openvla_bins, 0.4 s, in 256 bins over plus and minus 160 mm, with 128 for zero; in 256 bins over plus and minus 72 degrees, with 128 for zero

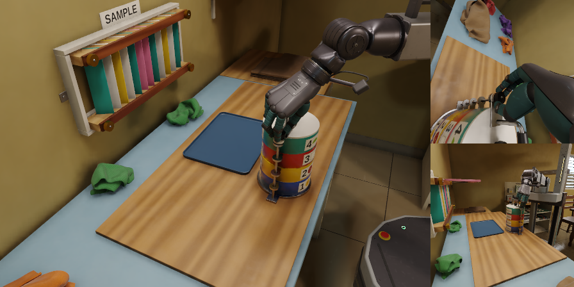R 147 -24 746, -9 67 73, -86 32 -40, 16, tips 13 32 121, 24 62 122, 6 64 123, -9 31 75, -17 32 66. Base. Camera 640, -2 -81 -58

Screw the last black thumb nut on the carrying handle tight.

127 128 129 129 159 150 3 128 122 133 129 131 130 128 130 129 128 127 124 129 128 123 128 128 128
